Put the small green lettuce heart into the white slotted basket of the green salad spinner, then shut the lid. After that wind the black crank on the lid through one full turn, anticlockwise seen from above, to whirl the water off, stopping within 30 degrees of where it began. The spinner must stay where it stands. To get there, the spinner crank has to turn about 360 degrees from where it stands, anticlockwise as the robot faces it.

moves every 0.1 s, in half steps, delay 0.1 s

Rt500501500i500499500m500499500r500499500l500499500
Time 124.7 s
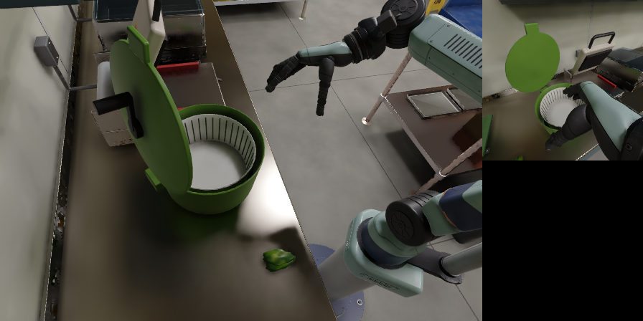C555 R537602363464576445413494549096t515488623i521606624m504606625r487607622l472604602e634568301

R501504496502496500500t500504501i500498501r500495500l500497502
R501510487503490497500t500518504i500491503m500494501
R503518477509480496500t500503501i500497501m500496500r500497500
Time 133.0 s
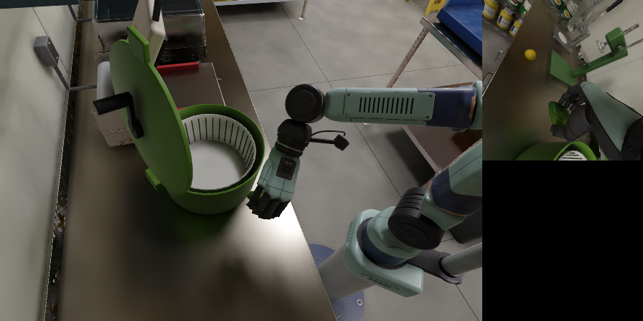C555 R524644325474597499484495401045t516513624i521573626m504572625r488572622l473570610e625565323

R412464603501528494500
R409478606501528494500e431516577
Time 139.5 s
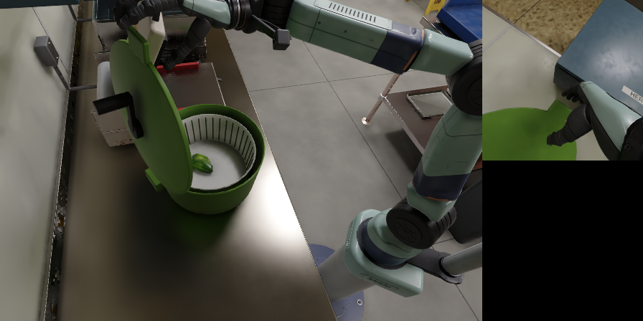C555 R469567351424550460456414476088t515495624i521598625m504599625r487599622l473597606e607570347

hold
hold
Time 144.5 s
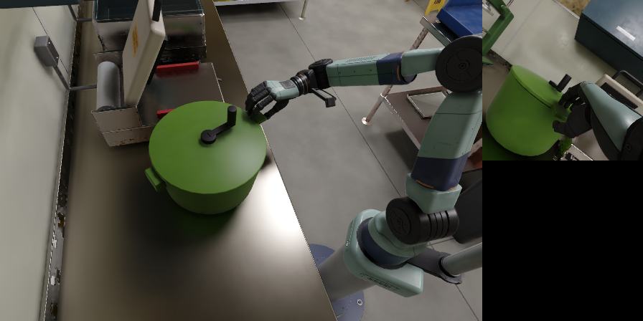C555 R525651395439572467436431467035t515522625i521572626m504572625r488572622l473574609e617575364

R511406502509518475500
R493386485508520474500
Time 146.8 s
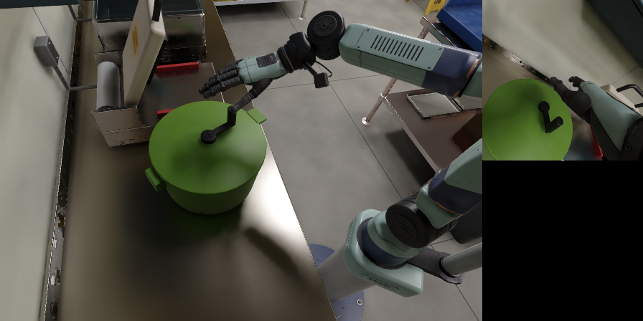C555 R509620375468595495407468485035t568593582i526638602m504646610r483635607l462612596e624565326

Rt496500501i497494506m500497502r500504497l499503497
Rt498486510i491463525m499461519r501479513l500494505
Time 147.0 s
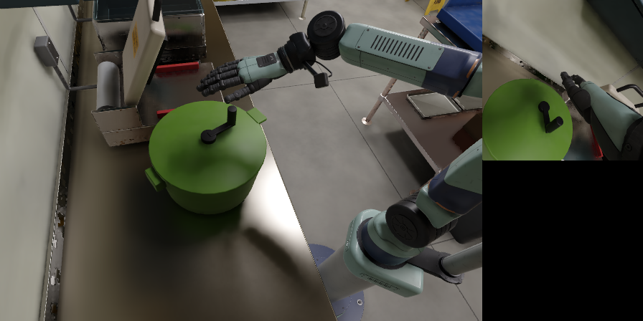C555 R509620375468595495407468485028t559602575i526641599m504650606r483639603l461618591e624565326

Rt489472513i491431528m500412507r503432514l505462514
Rt477460508i494423517m502405470r506404482l513428496
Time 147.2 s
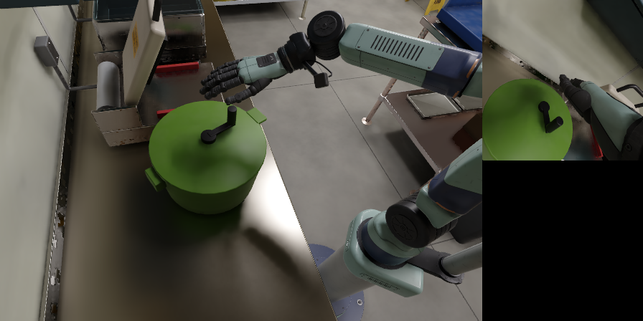C555 R509620375468595495407468485014t556595583i520621616m503626621r483629612l461615593e624565326

Rt469457496i500440502m503437450r506427453l515431466
Rr504467453l505459459
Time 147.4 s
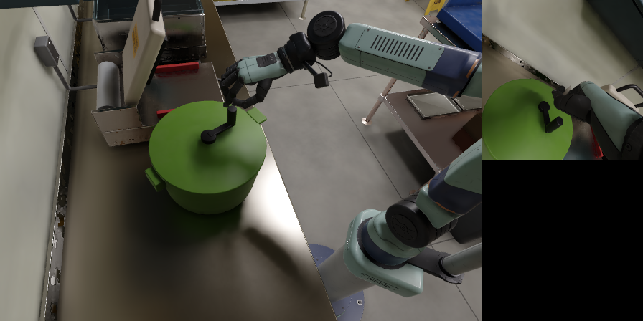C555 R509620375468595495407468485000t541570588i516568629m505553601r488555605l473561599e624565326

Rt486485495i501490497l504491473
Rt494494498i500495499m500499496l504500491
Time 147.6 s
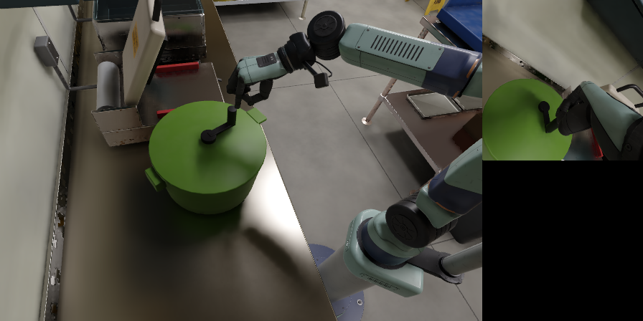C555 R509620375468595495407468485000t527549582i517551625m506544577r490540572l476538566e624565326

R500504500t498496500i500498500r500500496l502501495
R502516500t498497499i500497499
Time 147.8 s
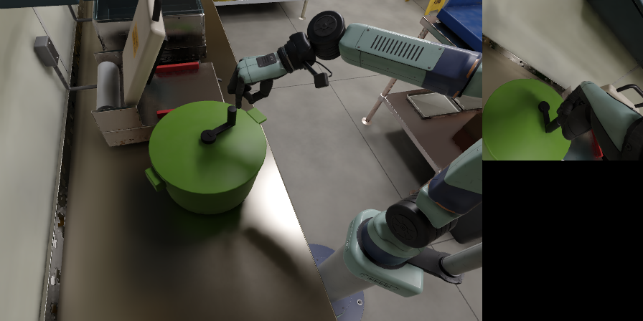C555 R509620375468595495407468485000t523547582i517548624m506544575r490540569l477539562e624565326

R502532502i499500500
R502546502i500501500r500500499
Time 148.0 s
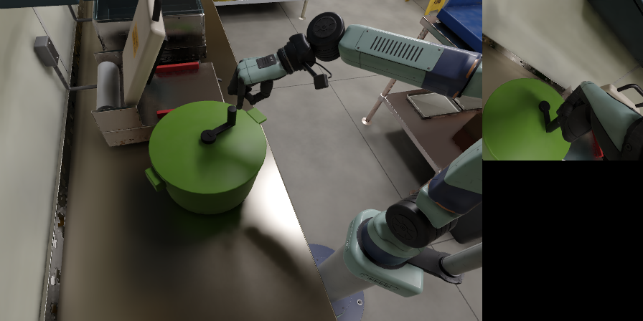C555 R509621375468595495407468485000t522544581i518546624m506544575r490540567l478539559e624565326

R502554502i500502501
R500550502
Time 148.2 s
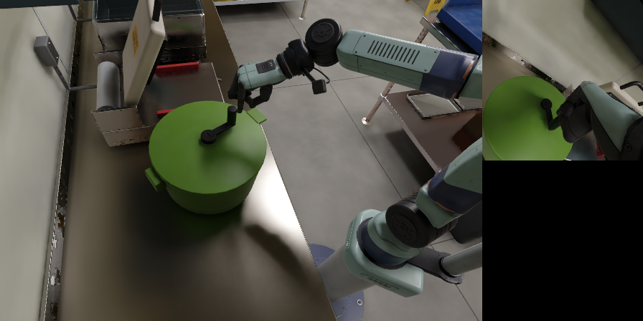C555 R509625376468595495407468485000t521544581i517547624m506544575r490540566l478539559e623565327

R499540504
R492526518500504500500
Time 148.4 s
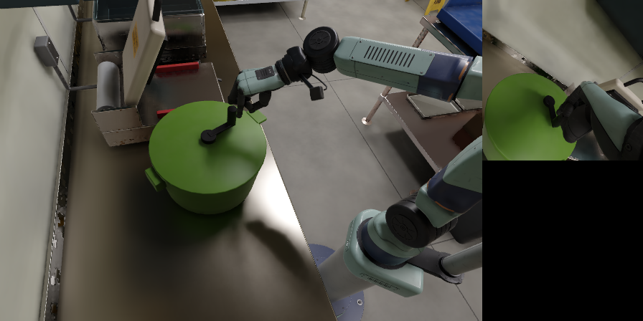C555 R509629376468595495407468485000t521544581i518547624m506544575r490540566l478539559e623565328

R485516534500506500500
R475508546500506500500
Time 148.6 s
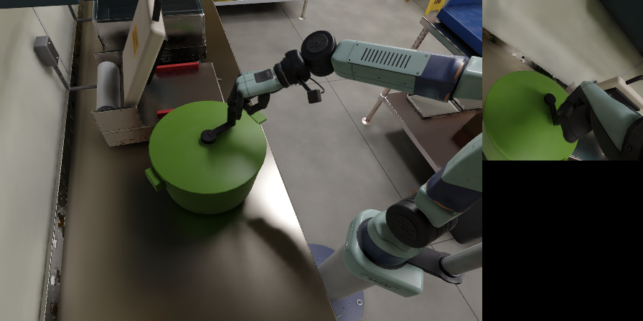C555 R508631377468595495406468486000t521544581i518547624m506544575r490540566l478539559e622565329

R466504551500506500500
R453502556
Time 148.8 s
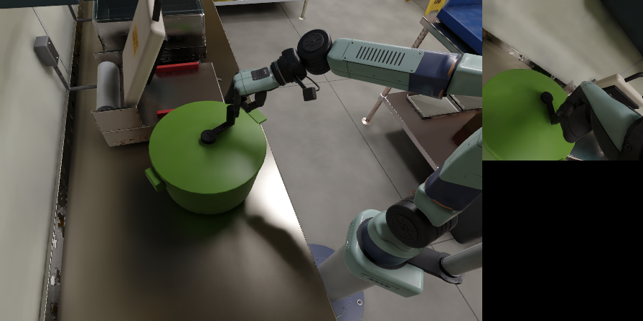C555 R506631380468595495406468487000t521544581i518546624m506544575r490540566l478539559e621566332

R440500552500504502500i499503501
R425500539
